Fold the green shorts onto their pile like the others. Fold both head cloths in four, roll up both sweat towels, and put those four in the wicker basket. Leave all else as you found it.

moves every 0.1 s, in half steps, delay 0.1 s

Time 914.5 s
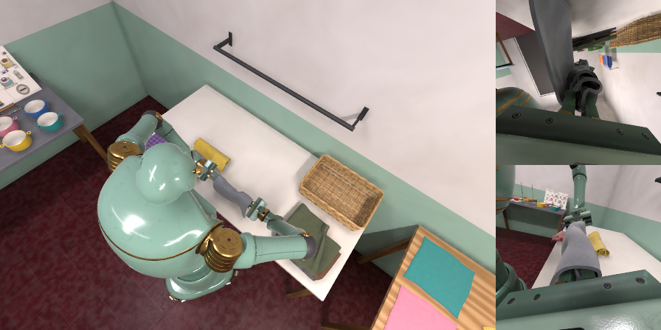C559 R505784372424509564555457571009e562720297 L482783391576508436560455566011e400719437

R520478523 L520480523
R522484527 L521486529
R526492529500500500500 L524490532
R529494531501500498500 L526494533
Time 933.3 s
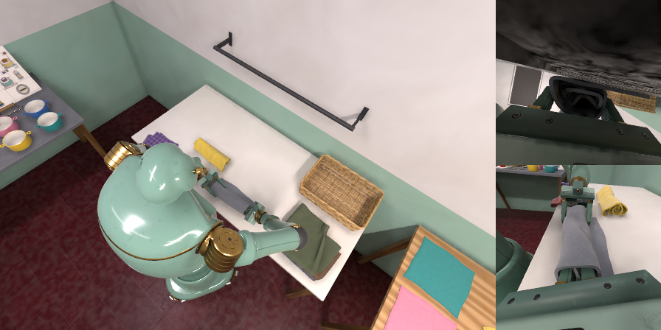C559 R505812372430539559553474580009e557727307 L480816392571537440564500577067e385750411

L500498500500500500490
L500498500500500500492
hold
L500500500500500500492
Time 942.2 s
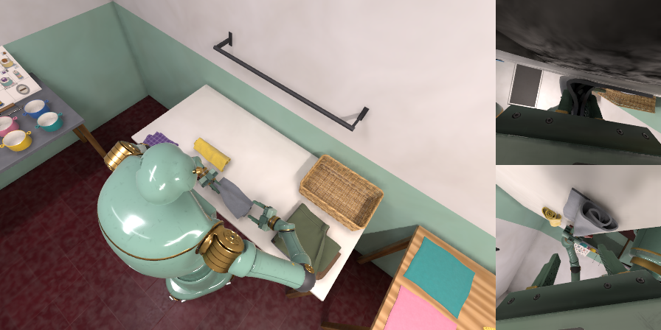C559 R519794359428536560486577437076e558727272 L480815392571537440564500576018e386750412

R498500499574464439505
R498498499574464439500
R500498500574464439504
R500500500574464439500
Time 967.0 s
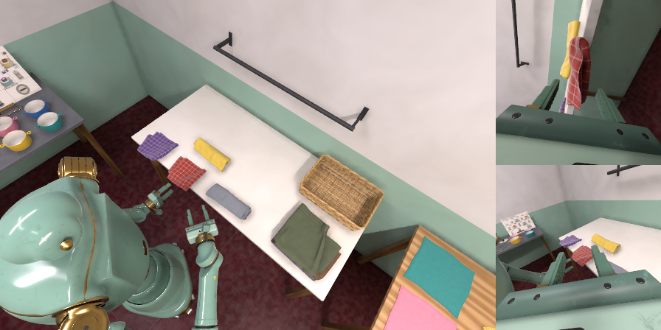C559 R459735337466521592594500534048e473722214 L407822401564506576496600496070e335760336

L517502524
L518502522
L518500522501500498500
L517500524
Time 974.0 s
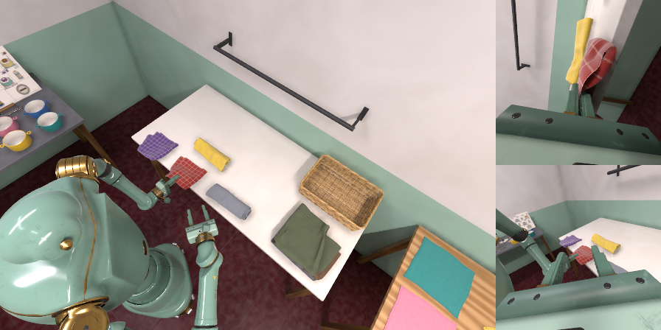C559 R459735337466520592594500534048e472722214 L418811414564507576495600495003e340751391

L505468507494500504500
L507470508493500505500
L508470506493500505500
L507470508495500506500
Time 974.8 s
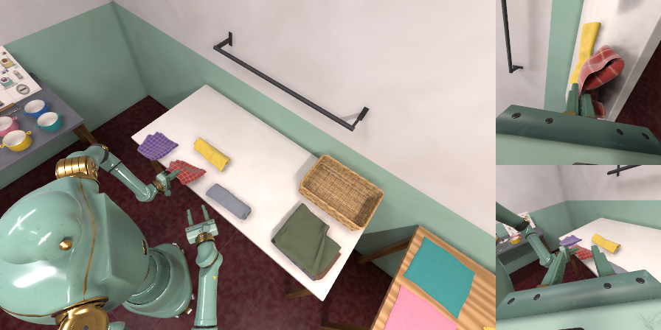C559 R459735337466521592594500534048e472722214 L422799416564519574488598485003e344738407

L500476518496498507500e577442561
L500474518495498506500e548450542
L504474515493498505500e523458530
L506472514493498505500e509464522
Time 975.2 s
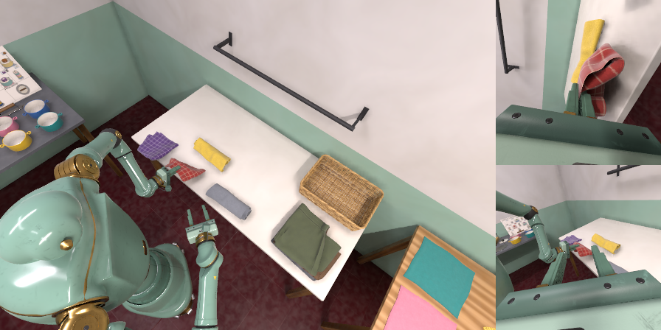C559 R459735337466520592594500534048e472722214 L422794420562525574484597480003e356727418

L509472513495500506500e499464520
L511472514495500506500e495464518
L510472516493500505500e495464515
L508472515493500505500e495464515
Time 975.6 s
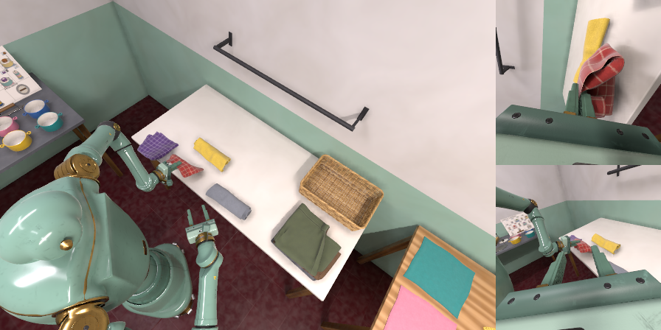C559 R459735337466521592594500534048e472722214 L424788423561532573479595476003e355719422

L509472513493500505500e497464514
L509472513493502505500
L506470514493504505500
L504470513493506505500
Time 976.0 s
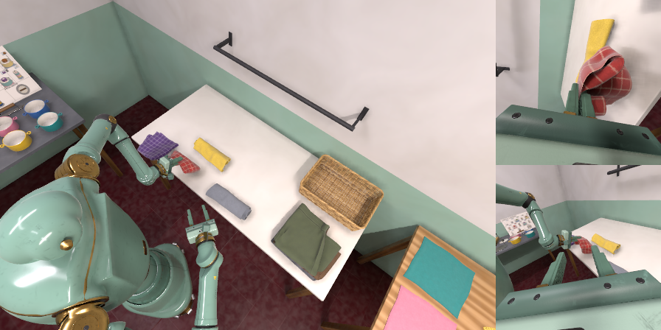C559 R459735337466520592594500534048e472722214 L426782426560539570475592471003e353711424

L503470513496506504500
L500470513496508504500
L498472513494508504500
L498474513494506504500
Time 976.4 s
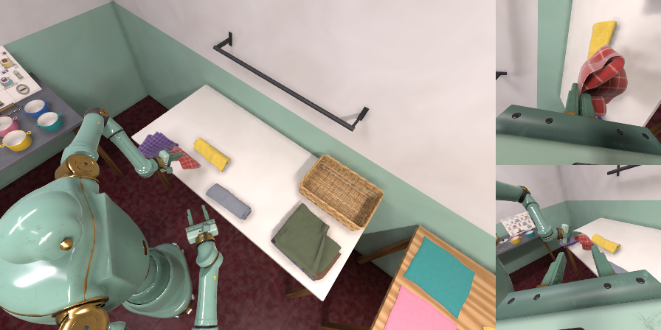C559 R459735337466520592594500534048e472722214 L426775429563544565470590468003e347703425

L496478512496506504500
L498484508
L499488506499502502500
L498492504499502502500
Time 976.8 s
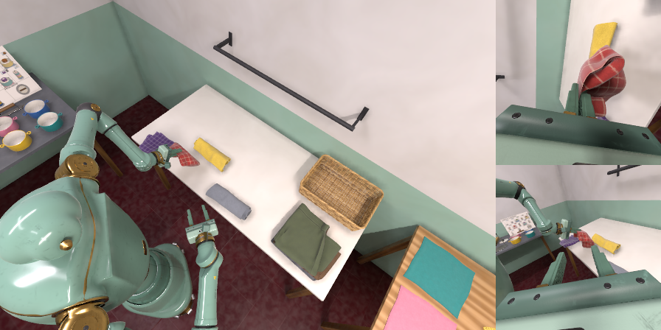C559 R459735337466520592594500534048e472722214 L426772431563547562467589468003e344698425

hold
hold
hold
hold
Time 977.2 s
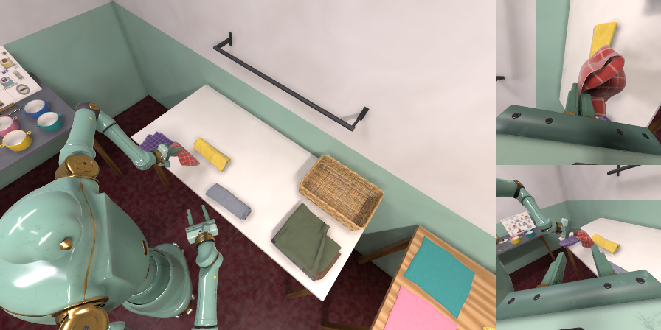C559 R459735337466521592594500534048e472722214 L426771432564547561466588467003e343697425

hold
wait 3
L496498500500502500500
L492496503
L485492504500506500500
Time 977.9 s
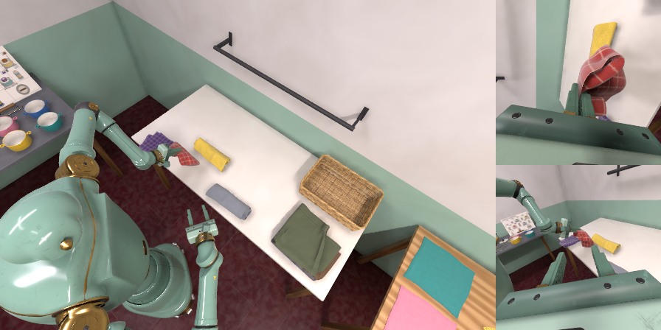C559 R459735337466521592594500534048e472722214 L425771432564547561466588468003e342697425

L477488506500510500500
L470486510499512497500
L466482510499516497500
L461480511501516498500
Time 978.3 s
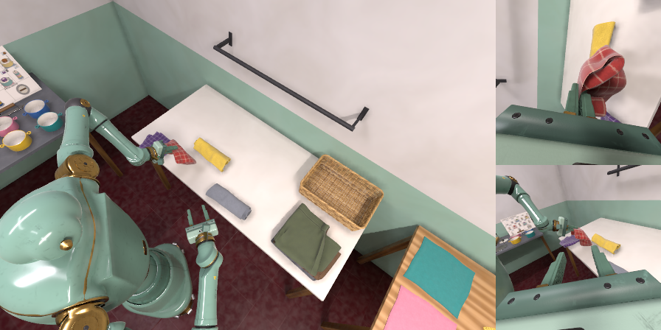C559 R459735337466520592594500534048e472722214 L419768434570546554464589471003e335689423

L461482511501516498500
L461482511500518500500
L460480513500518500500
L459480511501516498500
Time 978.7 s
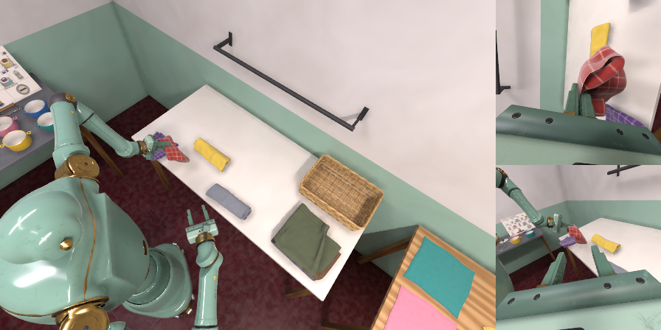C559 R459735337466520592594500534048e472722214 L410764436577546545461589476003e328678419

L459482511501516498500
L461482511501516498500e471472477
L461480511501516498500e471472477
L460480513501518498500e478472478
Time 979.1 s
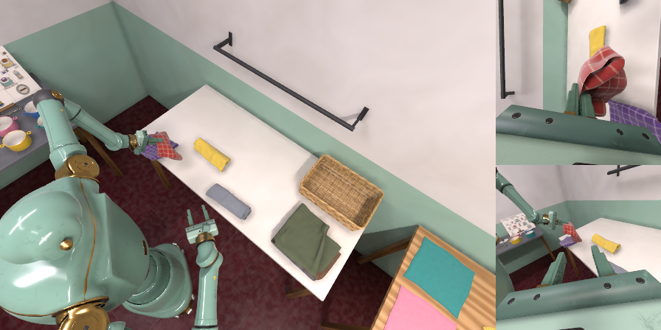C559 R459735337466521592594500534048e472722214 L401760439582544535460590482003e322671414

L458482512500518500500
L461482511500516500500
L461478511501516498500
L459480511499518497500
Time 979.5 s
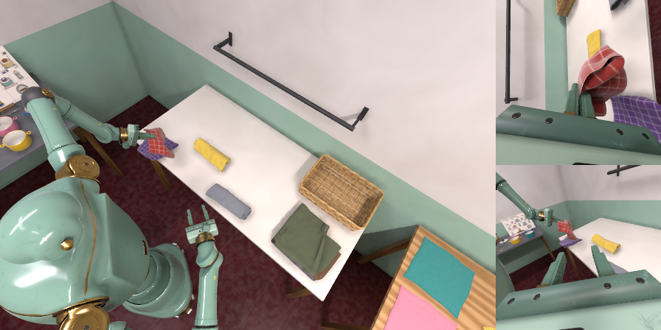C559 R459735337466520592594500534048e473723214 L393756441586544526458590487003e320667411

L459482511499518497500
L461482510501516498500
L464482509501516498500
L467484508500514500500
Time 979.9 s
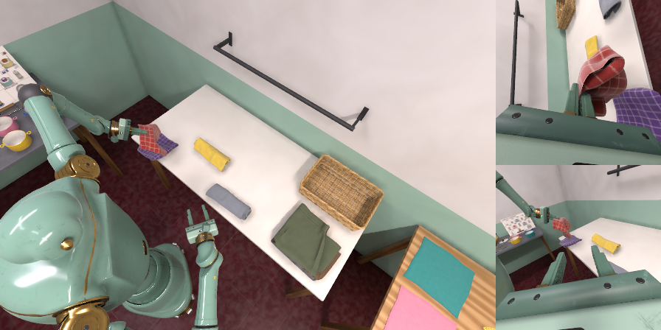C559 R459735337466521592594500534048e473723214 L383752444589543513458590493003e321662410

L474488507500510500500
L482492504501508498500
L490496502
L497498501
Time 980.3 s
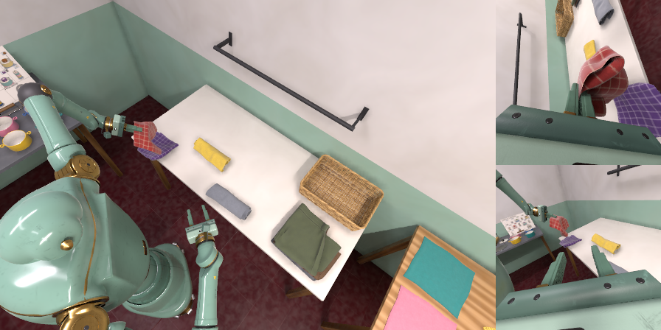C559 R459735337466521592594500534048e473723214 L379750445590542508458591496003e321661410

hold
L500498500
hold
hold
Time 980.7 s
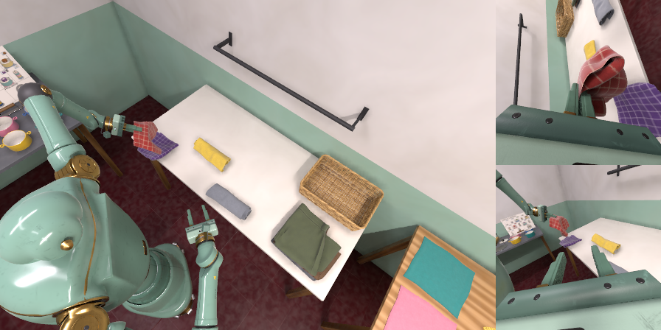C559 R459735337466521592594500534048e473723214 L379750445590542508458591496003e321661410

hold
hold
B500500499
B502500498
B505500496
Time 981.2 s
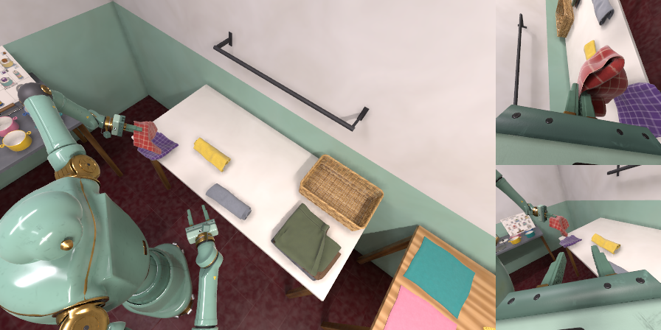C559 R459735337467521592594500534048e473723214 L379750445590542508458591496003e322661410

B507500494
B509501493
B511501491
B513500489
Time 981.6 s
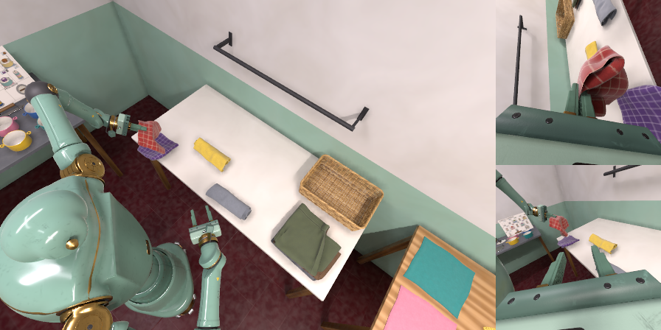C559 R464735336469521593595500532048e475723213 L387750447591542506458591497003e328661413

B515500487
B517501486
B519501484
B521501482
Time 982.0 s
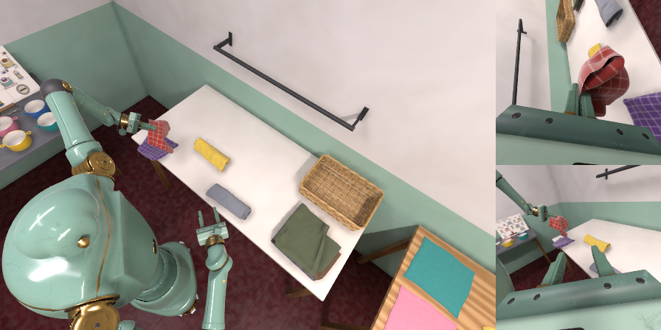C559 R473735335473521594596500528048e478723212 L400750449591542502458591499003e341661418

B522501481
B524500480
B526500479
B527501477
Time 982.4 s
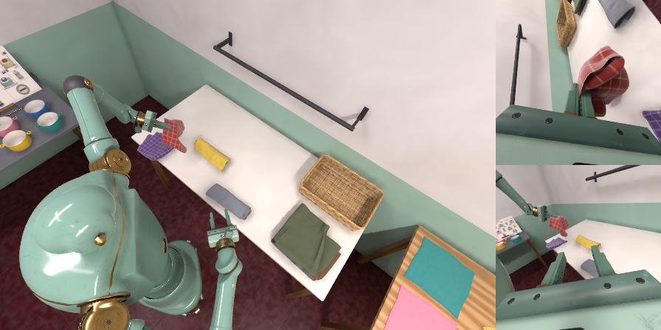C559 R486735333479520596598500522048e483723209 L420750451591542496458591501003e359661423

B529501476
B530501475
B531501474
B532500473
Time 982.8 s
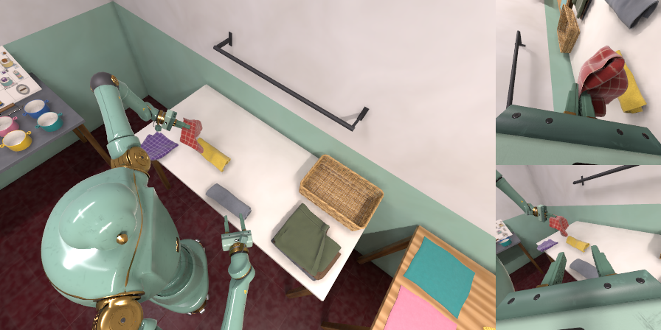C559 R501735329486521597599500514048e489723206 L445750451590542489458591504003e381661429

B533500472
B534501471
B535501471
B536501470
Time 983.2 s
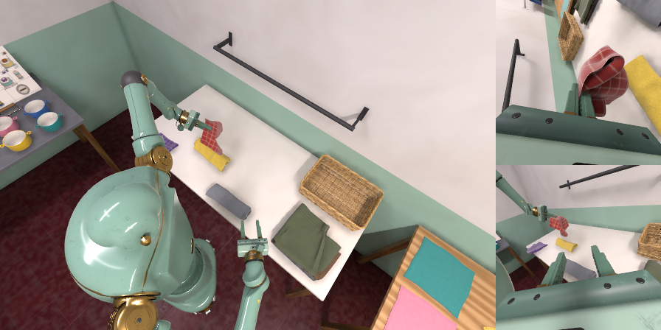C559 R518735323495521598600500505048e495723201 L473750450589542481459591508003e408661433

B536501470
B536500470
B536500470
B536501469
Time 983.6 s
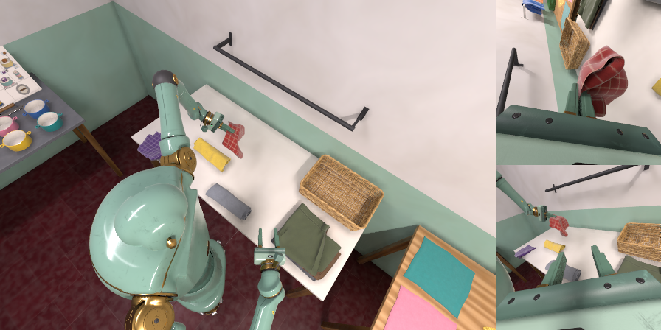C559 R536735314504521598600500496048e501723196 L503750445587542473460591512003e436661435

B536501469
B536501470
B536501470
B535500471
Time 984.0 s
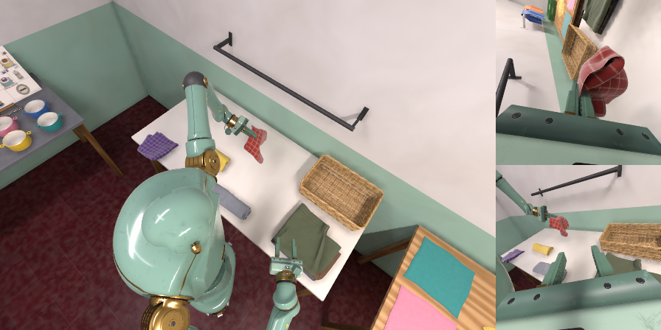C559 R553735305513521597599500486048e507723190 L532750438584542465461591516003e465661434

B535500471
B534501471
B533501472
B532501474
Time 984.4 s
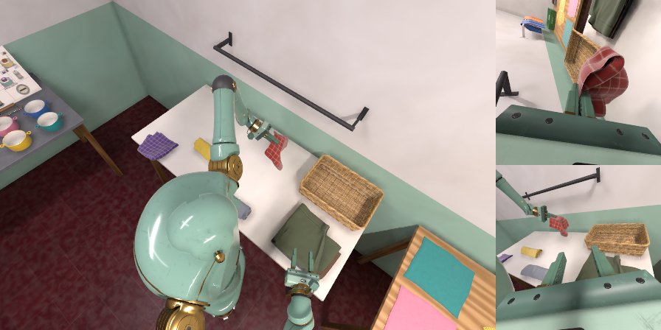C559 R568735294522521595597500478048e512723184 L559750429580542458462591519003e492661430

B531501474
B530500475
B528500476
B527501477
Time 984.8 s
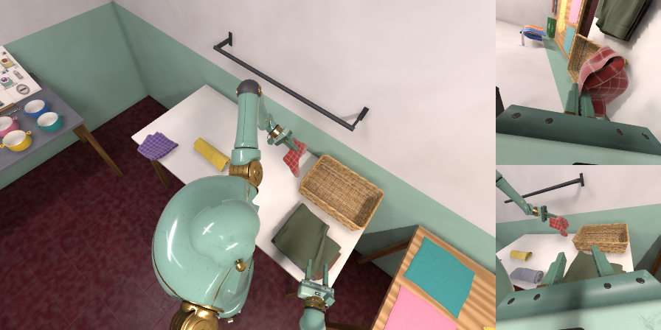C559 R580735284529521593595500470048e516723178 L582750419577542452464591522003e515661426

B526501479
B524501480
B522501481
B520500483
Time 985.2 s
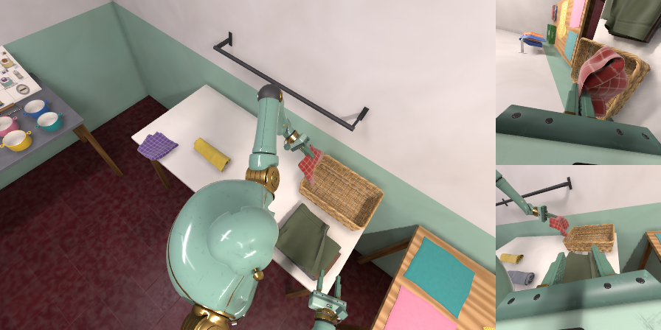C559 R588735276534521592594500465048e518723175 L598750410574542447465591524003e529661422

B518500485
B517501486
B515501488
B512500489
